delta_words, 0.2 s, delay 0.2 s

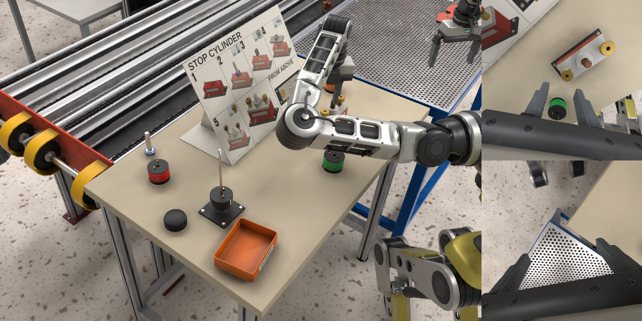R 610 732 1203, 0 100 0, -99 0 -17, 110. L 231 762 1055, 0 100 0, 100 0 5, 42. Base. Camera 1699, 0 68 73, 100 0 0

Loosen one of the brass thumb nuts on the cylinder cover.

R right 0 L right 7 down 40 away 14 cw 5 B500500500
